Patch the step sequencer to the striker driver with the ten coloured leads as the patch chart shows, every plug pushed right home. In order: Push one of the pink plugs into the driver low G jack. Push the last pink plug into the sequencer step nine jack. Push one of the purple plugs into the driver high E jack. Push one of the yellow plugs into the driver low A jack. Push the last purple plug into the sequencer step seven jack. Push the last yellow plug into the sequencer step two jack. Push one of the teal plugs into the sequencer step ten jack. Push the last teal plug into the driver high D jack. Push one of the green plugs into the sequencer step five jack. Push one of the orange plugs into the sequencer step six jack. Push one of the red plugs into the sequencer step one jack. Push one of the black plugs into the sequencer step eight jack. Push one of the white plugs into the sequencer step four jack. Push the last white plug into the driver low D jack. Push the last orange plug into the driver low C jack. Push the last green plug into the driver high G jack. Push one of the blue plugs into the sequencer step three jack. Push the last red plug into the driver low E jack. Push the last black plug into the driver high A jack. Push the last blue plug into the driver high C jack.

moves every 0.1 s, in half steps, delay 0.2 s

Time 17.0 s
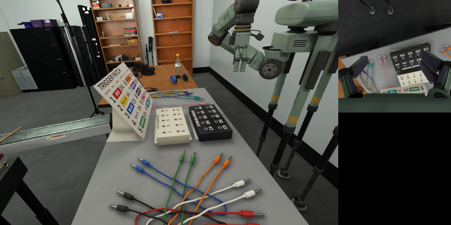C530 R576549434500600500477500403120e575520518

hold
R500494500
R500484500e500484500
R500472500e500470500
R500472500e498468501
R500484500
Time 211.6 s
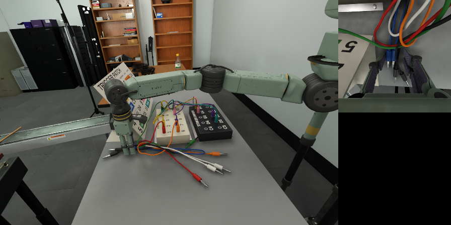C530 R454607374500600505507505400046e539550403

R509500438495478498500
R513500432497476499500
R516500429500474500500
R520500432500474500500
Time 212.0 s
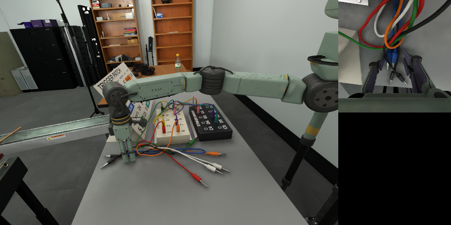C530 R455607365500600500519500402046e539551401

R521500440500476500500
R520500449500480500500
R514500464500488500500
R508500477498494501500
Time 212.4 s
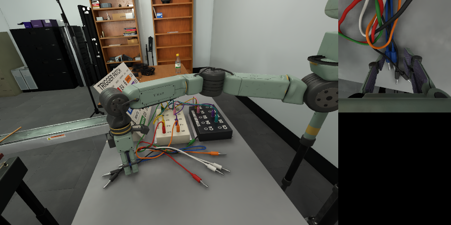C530 R459607351500600500536501407046e537551396

R503496492
R499488503499498498500
R498468505
R499448503500500500500
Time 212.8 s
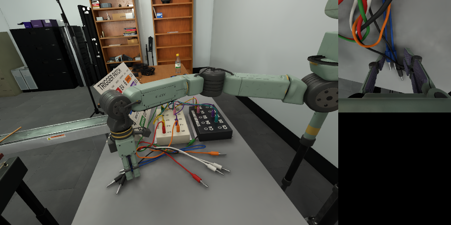C530 R460606347499600500541500409046e537551395

R500434500
R500432500
R499444498
R500466500
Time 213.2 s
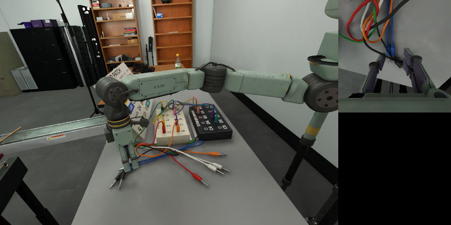C530 R460594348500600500541500409046e537544394

R501486502
hold
R500500500
hold
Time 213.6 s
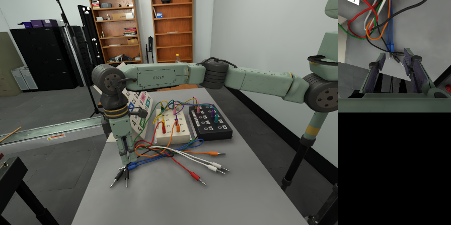C530 R460589348500600500541500409046e538542393

hold
R503500501
R508500503 B502502500
R514500507 B505504500
R516500508 B509507500
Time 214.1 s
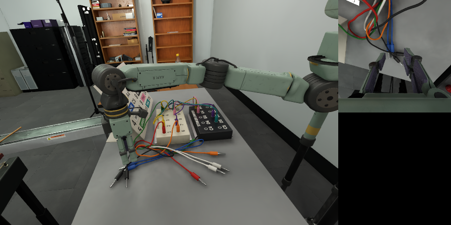C530 R461589348500600500541500409046e538542393

R521502509 B511508500
R523500510 B511508500
R522500511 B510507500
R516498508 B508506500
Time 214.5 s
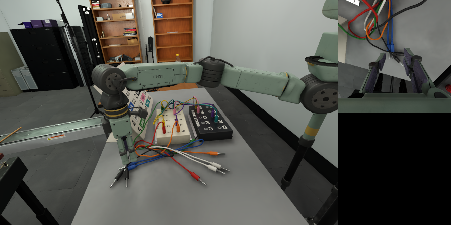C530 R460589348499600500541500409046e535542397

R511500506 B505504500
hold
hold
hold
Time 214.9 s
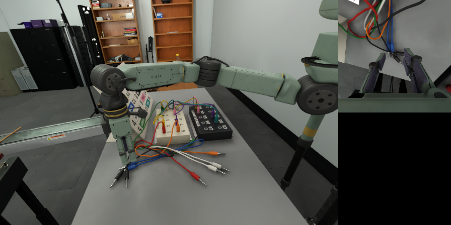C530 R460590348500600500541500409046e533542400

R500500500
hold
hold
R500474500500500500475
R500446500
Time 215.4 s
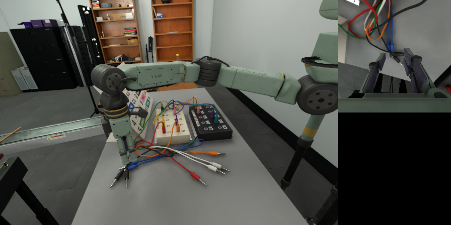C530 R460589348500600500541500409046e533542400

R500414500
R500400500
R500402500
R500424500
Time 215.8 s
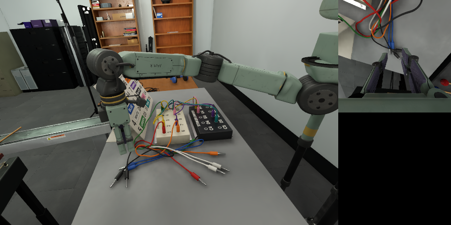C530 R460574348500600500541500409027e534534396

R500458500
R500488500
R500500500
hold
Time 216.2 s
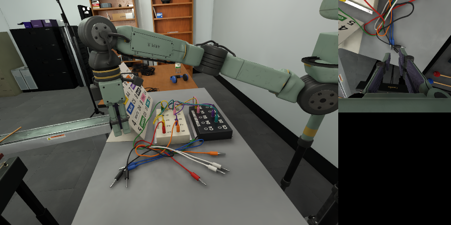C530 R460564348500600500541500409021e534529393

hold
B500505500
B499514500
B499525500
B499532500
B499534500
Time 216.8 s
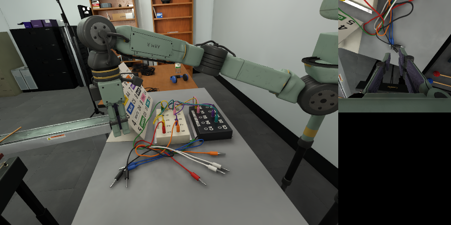C530 R460564345500600500541500409021e533529388

B499533500
B499527500
B499518500
B500508500
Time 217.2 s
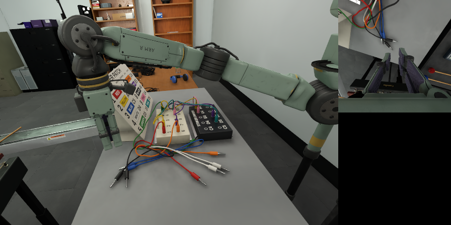C530 R457564331500600500541500409021e531529375

hold
hold
hold
hold
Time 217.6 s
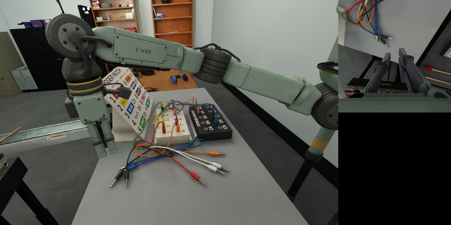C530 R456564328500600500541500409021e530529373

hold
hold
R503490501498514501497
R504482500498530501500
R507480501496546502500
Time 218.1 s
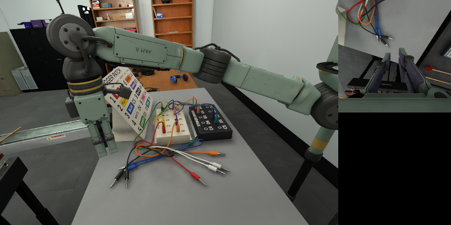C530 R456564328500600500541500409021e530529373

R510486503496556502500
R513488506497564503500
R517488504497564503500
R520490503498564505500
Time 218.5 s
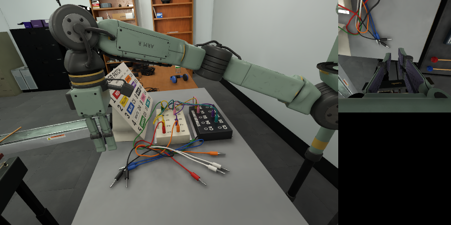C530 R458561328498600498512498401018e532527375

R523492504498564505500
R525492507497564503500
R526494507497566503500
R528494506498566505500
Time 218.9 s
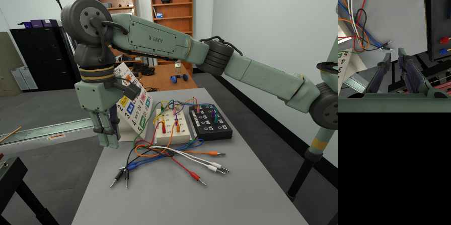C530 R462558329493600499462496407018e536524383

R528496506500566504500
R529496508500566504500
R529498508502564504500
R530500510502564504500
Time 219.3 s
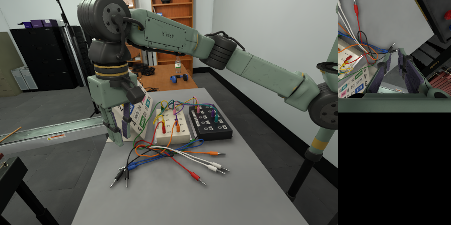C530 R467557330490599501429493430018e539522387

R529502508502566504500
R525502509502566506500
R523502508503566503500
R520504507503564503500e497502497
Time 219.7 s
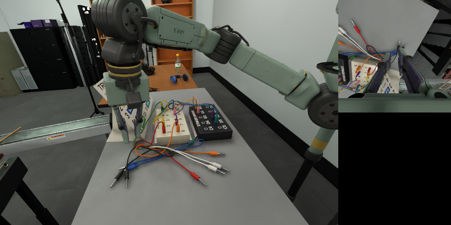C530 R473557332488599507406491468018e542517390

R518506508503564503500e492510497
R514508507505566502500
R510506509505564502500
R507508506504564500500
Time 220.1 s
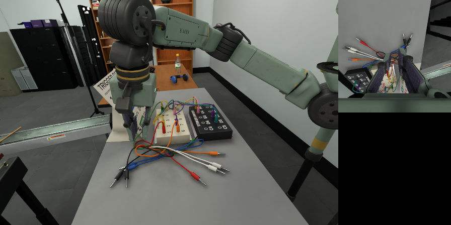C530 R478558334491598515403488520018e543516389

R504510509504566500500
R499510507506564500500
R494510507506564500500
R492512507506564500500
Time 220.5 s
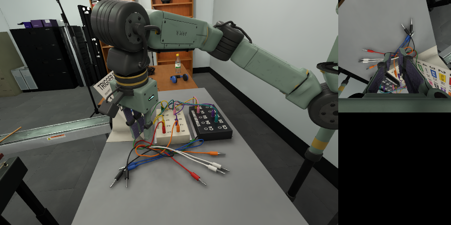C530 R479560335498598520418487556018e542515387

R488514507504562500500
R483516507504564498500
R479516506506564498500
R477518507506564498500
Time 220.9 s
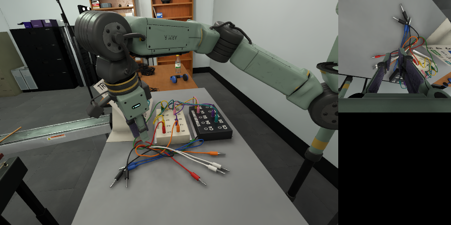C530 R477563337510597523456484588018e538516380

R476518505506564498500
R473520507503564497500e482518466
R472520505503562497500
R470522506503562497500
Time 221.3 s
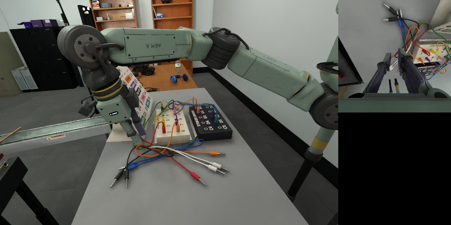C530 R473566338521596519495481598018e535519375

R469524504503564497500
R467524505502564495500
R469526504502562495500
R472528505500562496500
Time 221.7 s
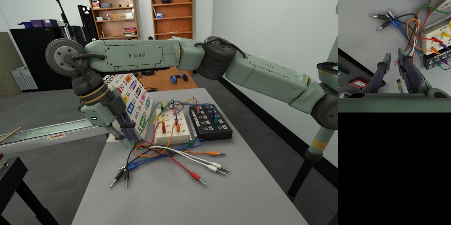C530 R467570339531595509538479590018e531525368

R474528504500564496500
R474530504500564496500
R476534503500562496500
R476542505498564496500
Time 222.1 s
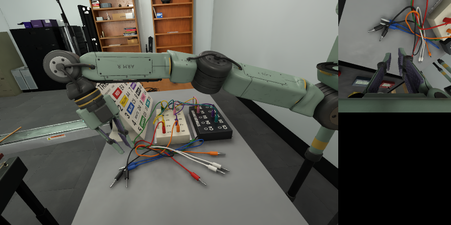C530 R461576340535593494573477564018e527533361

R478548505498562496500
R482560503499548498500
R487564499497528499500
R494554500498512501500
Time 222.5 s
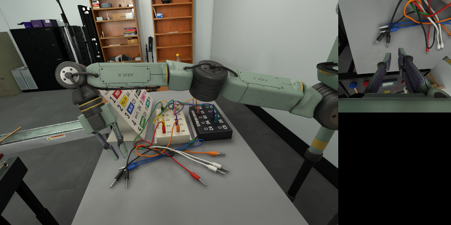C530 R456585341531592477594474522018e526540366

R496536502
R498518501
R500510500500500500500
hold
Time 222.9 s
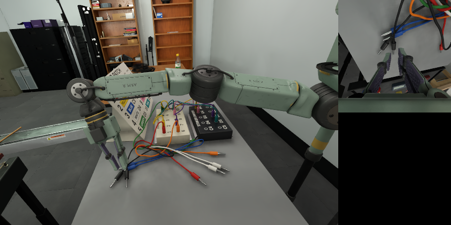C530 R455595341529592473595474514018e526543370

hold
hold
hold
hold
R502500495496516500514
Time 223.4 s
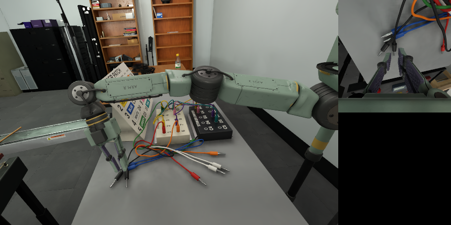C530 R455596341529592473595474514018e526544370

R506502489493530499500
R507502491490538497500
R507504491490538497500
R505506496490540497500e526488565
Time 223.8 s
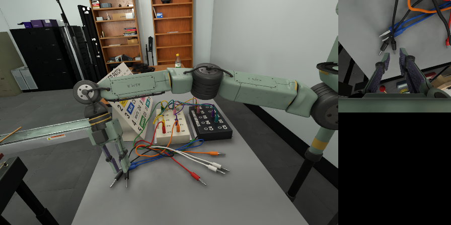C530 R455596340526591467596473502028e528543376

R507506495488540498500
R505508496488540498500
R505508496489540500500
R504510498491540499500
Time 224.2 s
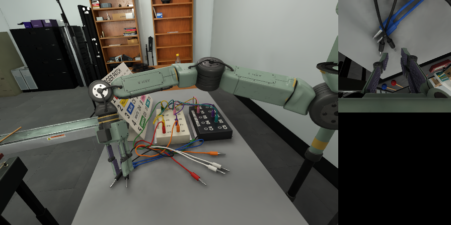C530 R457598338514587454592471474032e534541392

R504510500490538497500
R504514500490528497500
R502516499493520499500
R502514499
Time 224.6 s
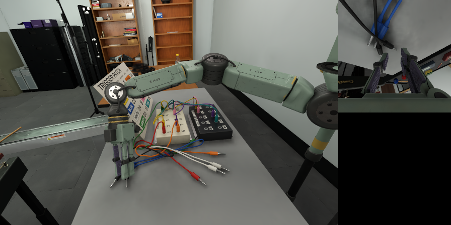C530 R457600338503585447584468455032e539540400

R500510500500504500500
R497508503
R493508503
R488508507
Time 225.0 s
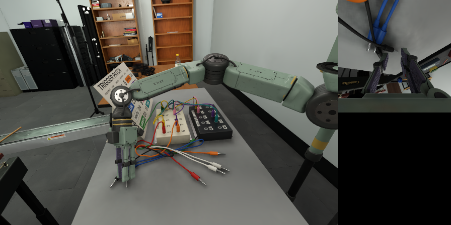C530 R458602338500584445580467450032e542541403

R486506508
R485502510
R484498509
R482494509
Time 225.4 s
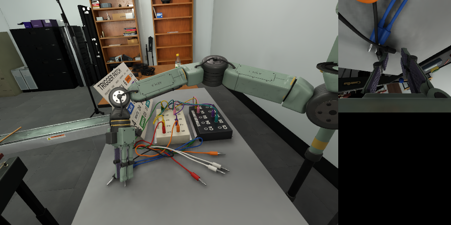C530 R455604339500584445580467450032e541542402

R482488509500498500500
R490478506503488501500
R500472500505478502486
R503474497510468503500
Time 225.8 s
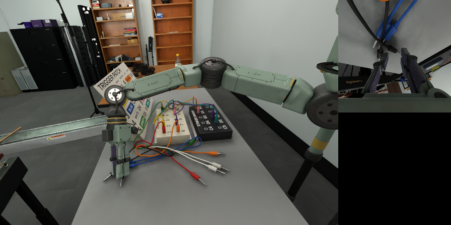C530 R452602342501584445581467451032e539543400

R502486499512462502500
R501492497512460502500
R504494498511462500500
R504494498512462502500
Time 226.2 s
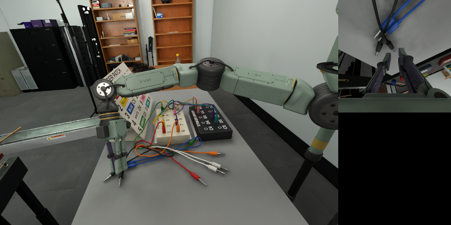C530 R452598341512587452591471470018e534542392

R504496498512460502500
R503498497512460502500
R506498498511462500500
R506498500509470501500
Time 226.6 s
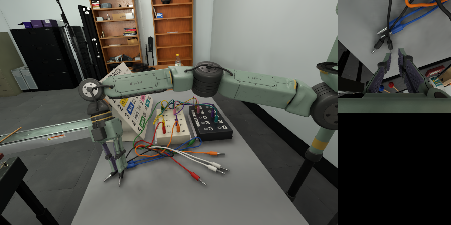C530 R453596341523590463596473494018e529542379

R507500501507480501500
R505500502
hold
R501500502500500500500
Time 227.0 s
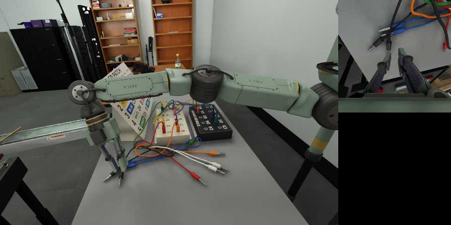C530 R454596341528592474596474511018e526543371

hold
R500500500
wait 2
R493508499500508500500
R486516497497518499500
R482522499497522499500
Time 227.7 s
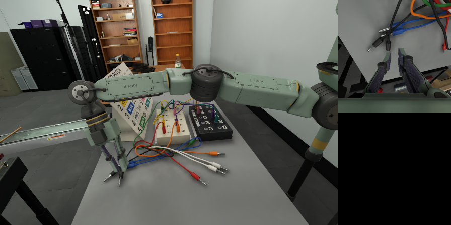C530 R454596341528592474596474511018e526543371

R482522499498520501500
R492522501500512500500
R502526504500506500500
R504522505
